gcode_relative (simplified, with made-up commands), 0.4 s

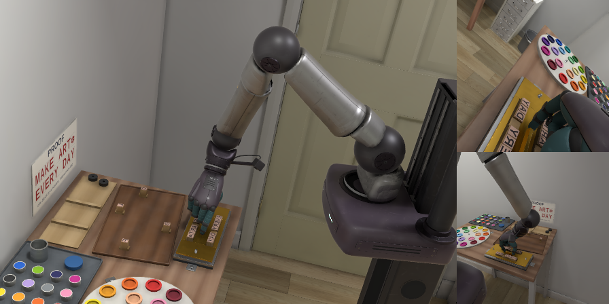R 432 -45 39, 8 -1 -100, 23 97 1, 21, tips 15 22 124, 16 71 125, 6 45 63, -10 43 56, -22 42 51. Base. Camera 533 1216 1005, -9 -86 -51, -99 2 14

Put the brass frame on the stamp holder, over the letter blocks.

G91 G1 X0.1 Y-0.4 Z-4.8 A0.0 B0.0 C0.0 S6.2
M100 (thumb) 1.1 0.2 0.1
